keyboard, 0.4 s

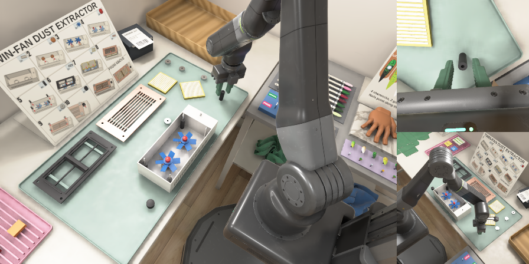R 186 738 715, 0 100 0, 92 0 39, 32. Base. Camera 790, 10 82 57, 99 -12 0

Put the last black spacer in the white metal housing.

> d1 x32
